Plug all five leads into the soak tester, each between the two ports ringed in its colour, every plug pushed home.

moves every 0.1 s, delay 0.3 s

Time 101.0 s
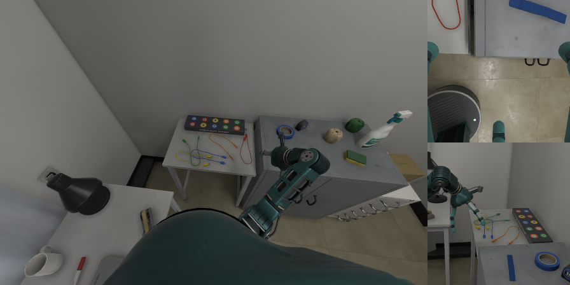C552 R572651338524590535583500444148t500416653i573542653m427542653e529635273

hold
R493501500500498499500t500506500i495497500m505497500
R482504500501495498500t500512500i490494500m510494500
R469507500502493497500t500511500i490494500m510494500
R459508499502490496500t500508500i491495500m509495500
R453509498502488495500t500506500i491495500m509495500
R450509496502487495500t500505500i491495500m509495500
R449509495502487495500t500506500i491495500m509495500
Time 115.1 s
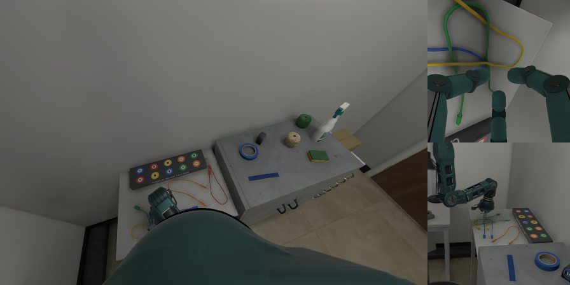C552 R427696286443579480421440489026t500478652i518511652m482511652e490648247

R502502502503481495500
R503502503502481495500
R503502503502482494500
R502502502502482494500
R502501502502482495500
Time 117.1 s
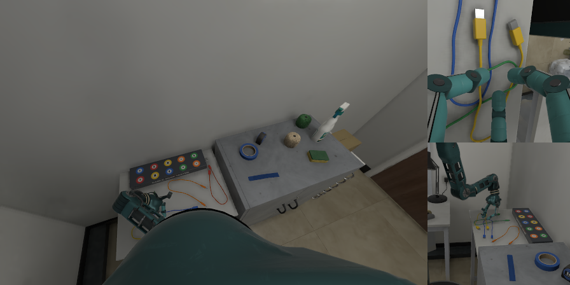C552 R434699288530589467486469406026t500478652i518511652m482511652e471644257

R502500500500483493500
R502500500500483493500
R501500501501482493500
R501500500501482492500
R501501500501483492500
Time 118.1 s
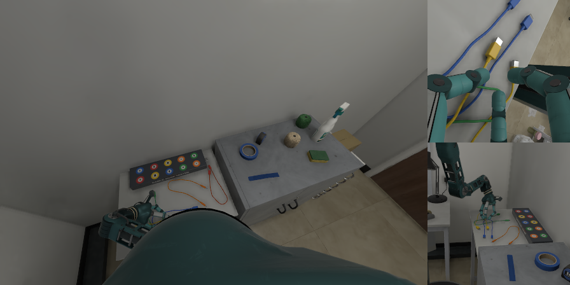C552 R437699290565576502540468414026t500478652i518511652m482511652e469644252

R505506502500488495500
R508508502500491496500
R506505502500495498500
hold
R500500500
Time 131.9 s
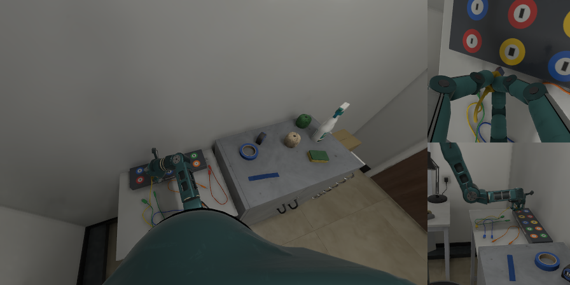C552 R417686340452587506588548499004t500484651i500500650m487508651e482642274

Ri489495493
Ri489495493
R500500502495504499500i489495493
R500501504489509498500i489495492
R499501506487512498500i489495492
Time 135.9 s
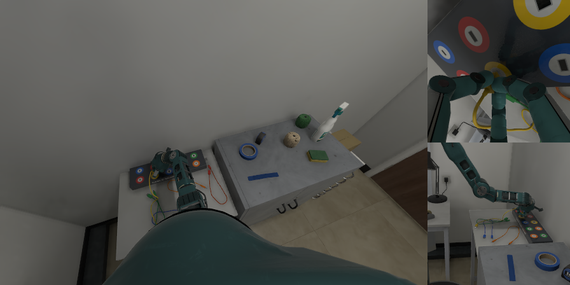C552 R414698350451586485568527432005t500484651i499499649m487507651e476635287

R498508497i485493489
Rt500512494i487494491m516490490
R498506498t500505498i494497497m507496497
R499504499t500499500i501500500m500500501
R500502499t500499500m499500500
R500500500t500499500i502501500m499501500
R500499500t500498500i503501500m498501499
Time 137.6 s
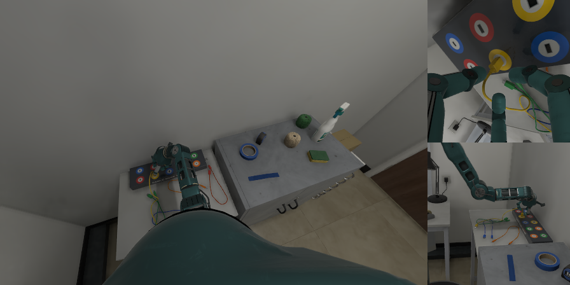C552 R422685350453587486572529437033t500475652i520512652m478513652e481638283

R508502493512485496500
R508503494512486496500
R508503494512486495500
R507503495511486495500
R505504495511485495500
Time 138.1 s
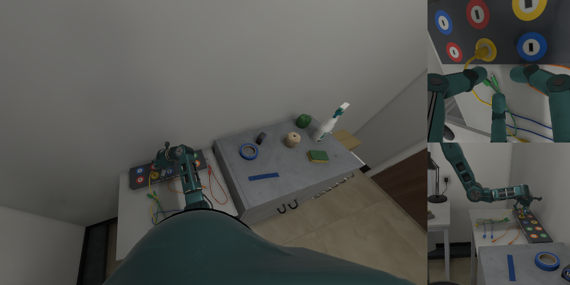C552 R428685345462592497588535469033t500475652i521512652m478513652e483641278

R505504496511485495500
R505504496511486494500
R504504496511486494500
R503504497510485494500
R503504498510485494500
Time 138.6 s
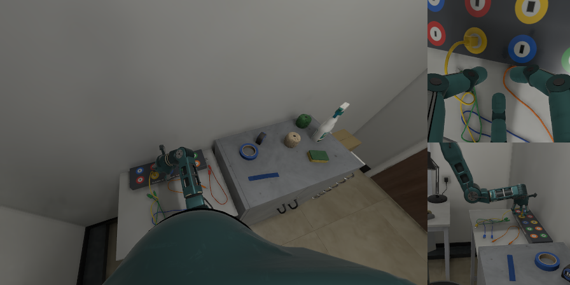C552 R431687344470595507595530498033t500475652i521512652m478513652e484642275

R503504498510485493500
R503504497509485493500
R502503497509485493500
R502503498509484493500
R502503498509484493500
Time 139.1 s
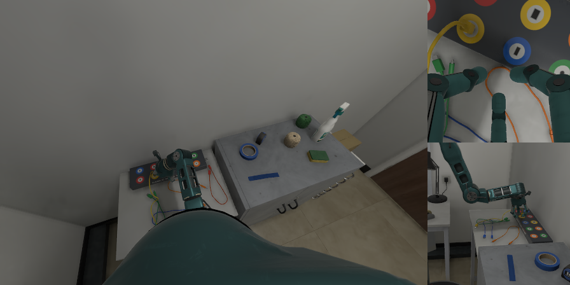C552 R433689342478596519594516530033t500475652i521512652m478513652e483642274

R501503499509485494500
R501503498508485494500
R501503498508484493500
R500503499508484493500
R500502499507484493500
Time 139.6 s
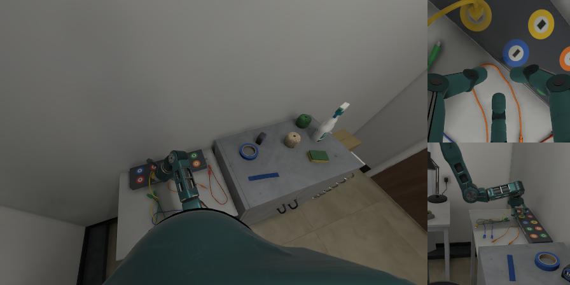C552 R434690342483594529582498557033t500475652i521512652m478513652e482642273

R500502498507484493500
R500502498507483493500
R500502498507483493500
R499501498506484493500
R499502498506484493500
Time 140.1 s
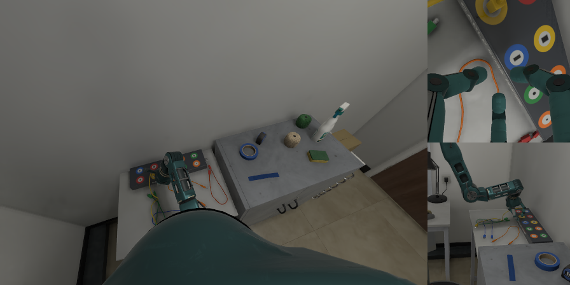C552 R434692341485591538560478577033t500475652i521512652m478513652e480642272

R499501498506483493500
R499501498506483493500
R499501497506483493500
R499502497505483493500
R499501498505483493500
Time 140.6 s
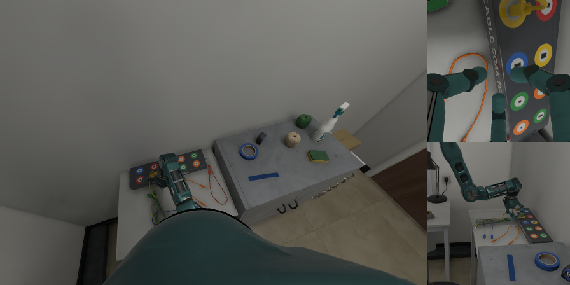C552 R434693340483589543530463588033t500475652i521512652m478513652e479642272

R498501498505483493500
R498501498505483493500
R499501498505483493500
R499501498505483493500
R499501498505483493500
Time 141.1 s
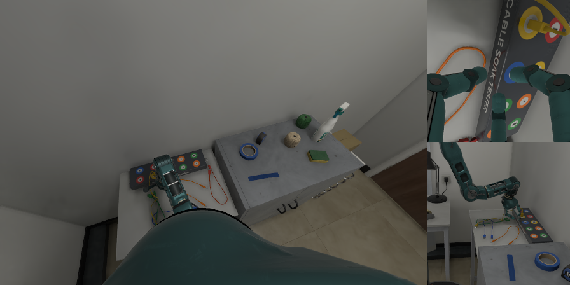C552 R433693339480586546495452588033t500475652i521512652m478513652e477642271

R499501498505483493500
R499500499506483494500
R500500500506483494500
R500501500505483493500
R500501499505483493500
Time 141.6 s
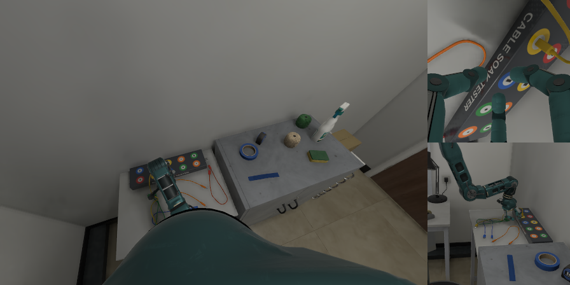C552 R432694338476585547462447576033t500475652i521512652m478513652e476643269

R500501500506483493500
R500501500506483493500
R499500500506483493500
R500500501505483494500
R500500501505483494500
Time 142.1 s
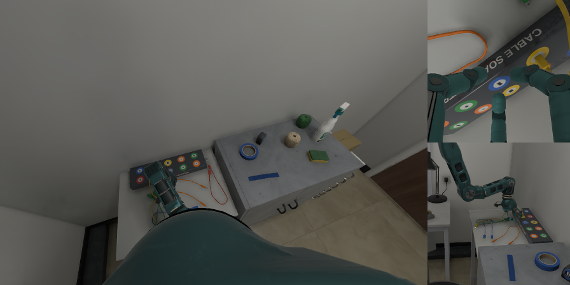C552 R432694338471583548434447553033t500475652i521512652m478513652e476644266

R500500500506483493500
R500501500506483493500
R500501500505483493500
R501500500505484493500
R501500500505483493500
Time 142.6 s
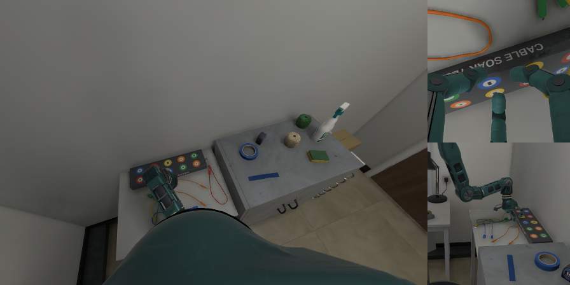C552 R432694338466582545414453520033t500475652i521512652m478513652e477645264

R501501499505483492500
R500501499504483492500
R500501499504483492500
R501501499504483493500
R501501498504483493500
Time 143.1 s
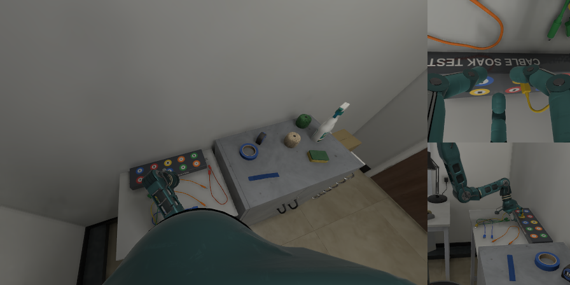C552 R432695338464583542407465490033t500475652i521512652m478513652e479645261

R501501498504484492500
R501501498505484492500
R501501498504483492500
R501501498504483492500
R500501498504483492500
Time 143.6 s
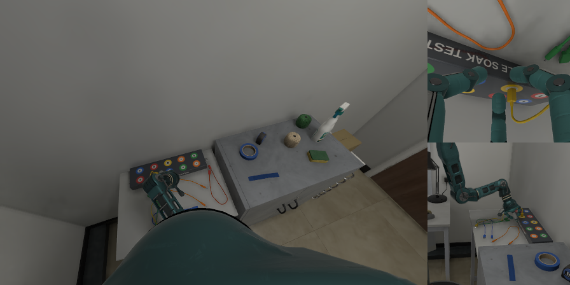C552 R432695337464586536411480459033t500475652i521512652m478513652e481646258

R500502497504483491500
R501502497504484491500
R501502498504484492500
R500502498504483492500
R500502498504484491500
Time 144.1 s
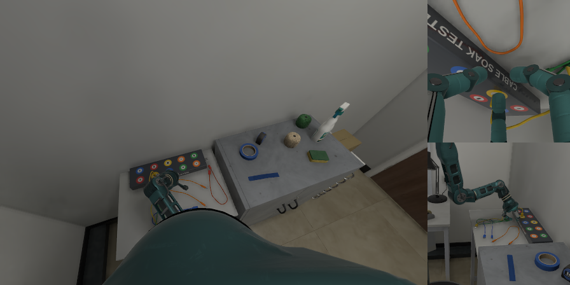C552 R433696335468590531429499430033t500475652i521512652m478513652e483647255

R501501498502489494500
hold
hold
hold
R500501499502493496500
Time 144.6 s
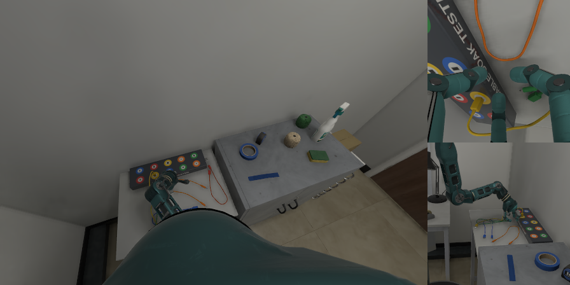C552 R434697334472592528447510416033t500475652i521512652m478513652e484647254

R500502498504486493500
R500501498505484491500
R500501499505484491500
R500501499505484491500
R500502499505484491500
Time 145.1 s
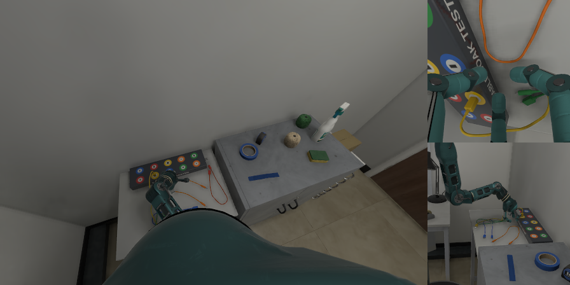C552 R434697334475593528462518409033t500475652i521512652m478513652e485648252

R499501500506484491500
R498501500507484491500
R498501500507484492500
R497502499507485492500
R496502500507486492500
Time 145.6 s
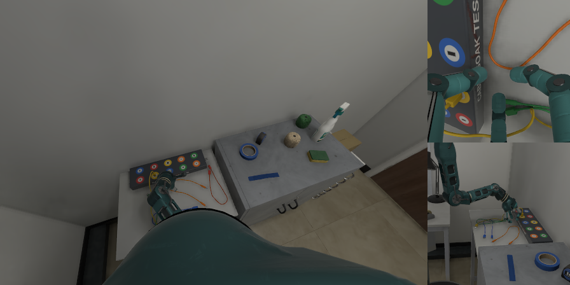C552 R433698334482593531491530405033t500475652i521512652m478513652e487648250

R494503500507486493500
R493506499505489494500
R494508498504492496500
R496505499
hold
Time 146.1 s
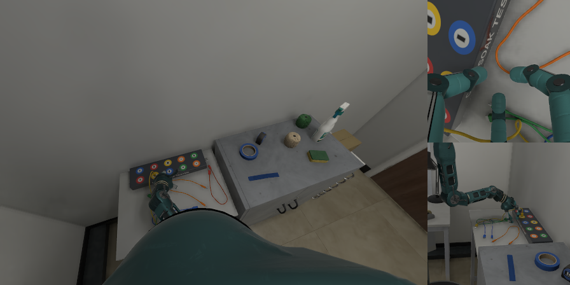C552 R431699334487591539522541411033t500475652i521512652m478513652e489648248

R499500500500500500500
hold
hold
R496502499
R491504498500499500500
R485506496
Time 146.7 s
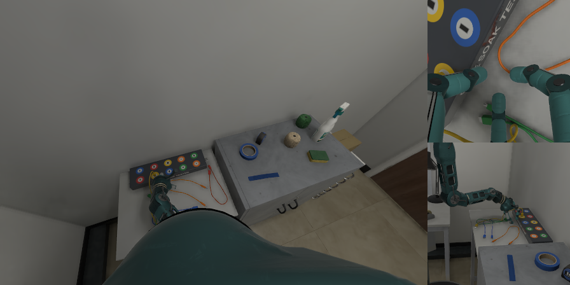C552 R430701333487591540528542414033t500475652i521512652m478513652e488648248

R480508495
R477508493
R477506493
R479504494
R483503495
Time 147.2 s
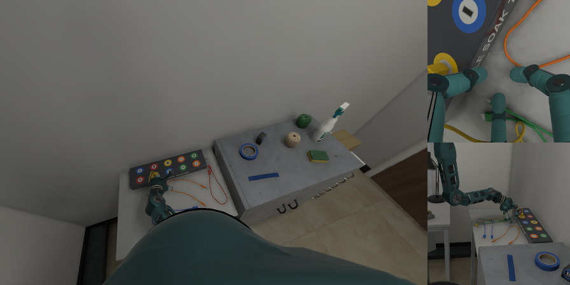C552 R422704331487591540529542414033t500475652i521512652m478513652e484648251

R489503496
R492502498
R496503499
R498505499
R499506500
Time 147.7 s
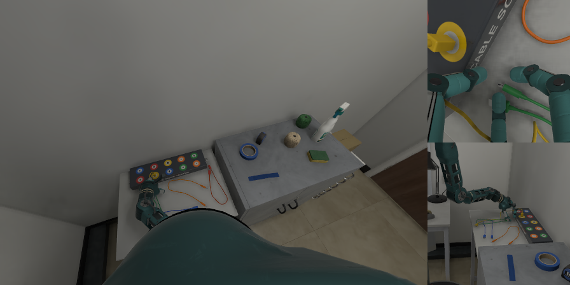C552 R413706329487591540528542414033t500475652i521512652m479512652e479647254

R500505500
R502504500
R504503500m498501501
R508503500
R510502500m497502502
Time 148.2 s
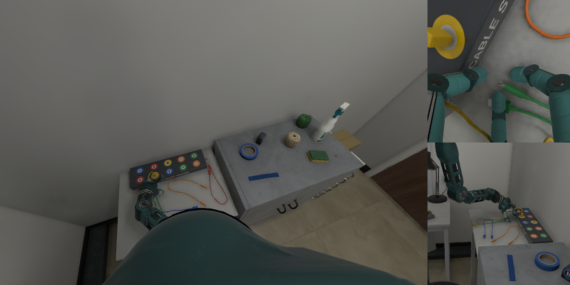C552 R412708329487591540528542414031t500475652i521512652m481511651e478646254

R513501500m496502502
R515501500
R516501500
R517501500
R516501499
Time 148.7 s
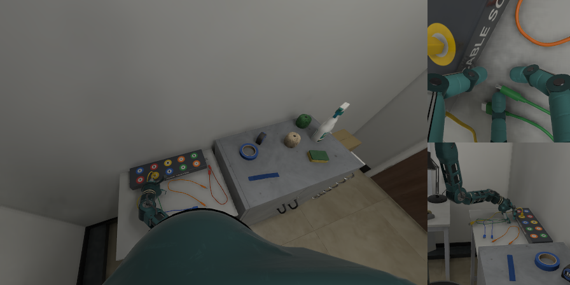C552 R417709329487591540528542414033t500475652i521512652m478512653e482647252

R514501499
R510500500
R506499500
R501495500m499500500
R498491500499501500500
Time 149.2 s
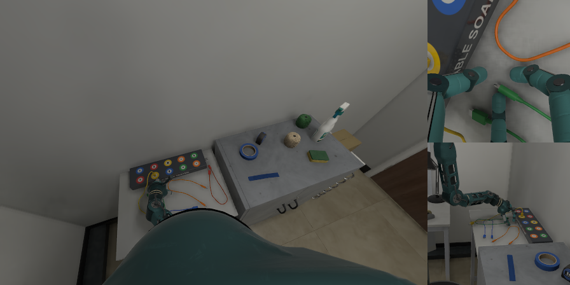C552 R425709329487591540528542414034t500475652i521512652m478513653e487648249

R497491499494505499500m501499499
R498493497488508497500
R498494496485510497500
R499495496485510497500
R499496496485510497500
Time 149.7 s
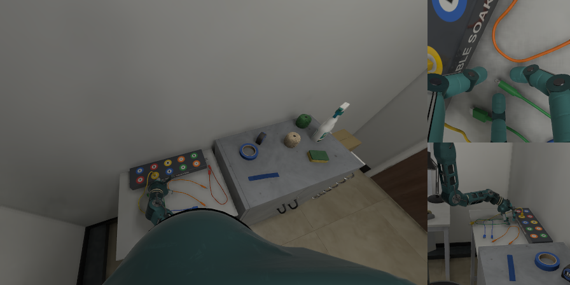C552 R425706328489593535525537410034t500475652i521512652m478513653e484648251

R499496496486509497500
R500497497489507497500
R500498498492505498500
R500498499496503499500
R500499500
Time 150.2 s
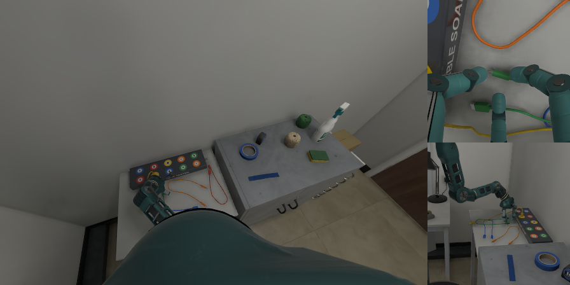C552 R425704325498599510509510401033t500475652i521512652m478513652e476645259

hold
hold
R500503500500492500500
R500505500500485500500
R500505499500484501500
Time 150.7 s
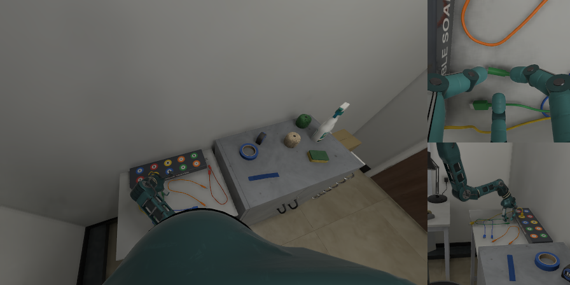C552 R425703324500600505506505400033t500475652i521512652m478513652e475645260

R500505499500485501500
R500505499500486500500
R500504500500489500500
R500507500500494500500
R500511500
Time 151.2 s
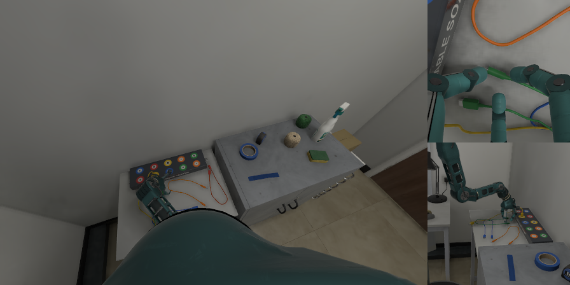C552 R424706324498600504534505406033t500475652i521512652m478513652e478646258

R500510500
R500505500
R500503499
hold
hold
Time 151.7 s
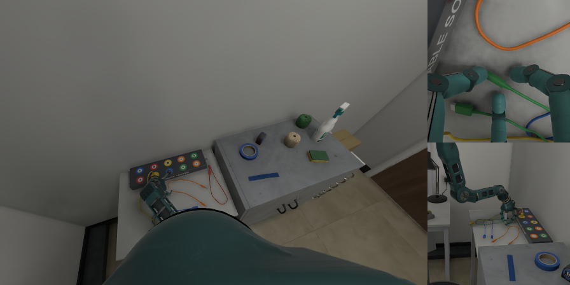C552 R424710324498600505537505407033t500475652i521512652m478513652e478646259

hold
hold
Ri499500500m502499500
Ri493496501m507496501
Rm507496501
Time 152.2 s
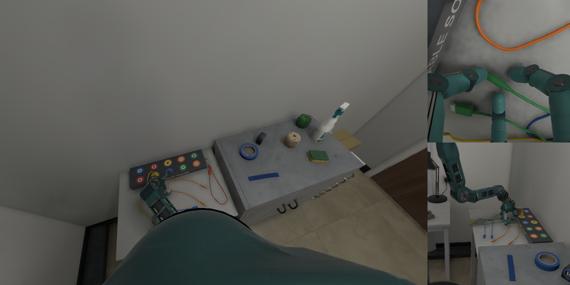C552 R424710324498600505537505407033t500475652i521512652m478513652e478646259

Ri492495500m508495499
Ri490494498m510494498
Ri489494497m511494497
Ri489494496m511494496
Ri488493494m512493494
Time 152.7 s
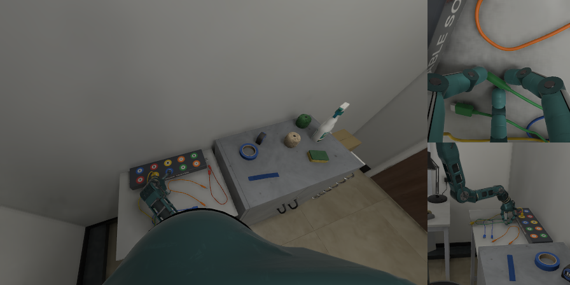C552 R424710324498600505537505407019t500475652i512507653m487507653e478646259

Ri488493494m512493494
R500502500
hold
hold
hold
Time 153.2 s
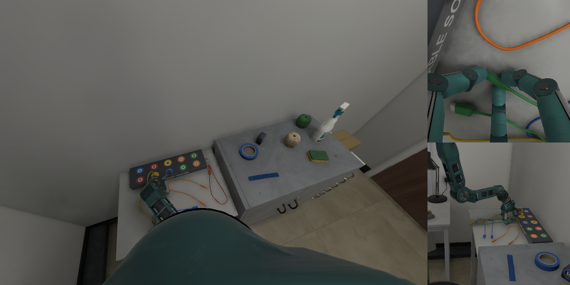C552 R424710324498600505537505407017t500475652i511506653m489507653e478646259

R500499500t500510497i486492492m514492492
R500497500t500519491i475485482m525485482
R500493500t500523489i470483476m530483476
R500490499t500513494i475485482m525485482
R500488499
R500489500
